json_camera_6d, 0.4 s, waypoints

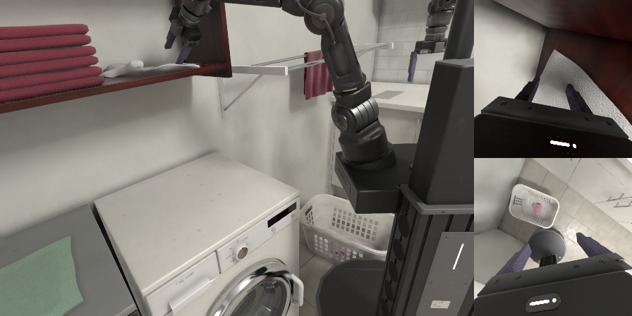R 797 -340 1059, 10 90 43, 99 -5 -14, 110. L -224 -371 895, -50 40 77, 54 84 -9, 64. Camera 1377, -10 -90 -43
{"right": {"position": [0.797, -0.340, 1.059], "rotation": [0.106, -0.441, 0.891, 0.989, -0.048, -0.141], "gripper": 0.110}, "left": {"position": [-0.224, -0.371, 0.895], "rotation": [0.678, -0.372, 0.634, 0.541, 0.836, -0.088], "gripper": 0.064}}

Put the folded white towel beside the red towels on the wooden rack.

{"right": {"position": [0.797, -0.340, 1.060], "rotation": [0.106, -0.441, 0.891, 0.989, -0.047, -0.140], "gripper": 0.110}, "left": {"position": [-0.213, -0.380, 0.915], "rotation": [0.679, -0.376, 0.630, 0.544, 0.835, -0.088], "gripper": 0.064}}
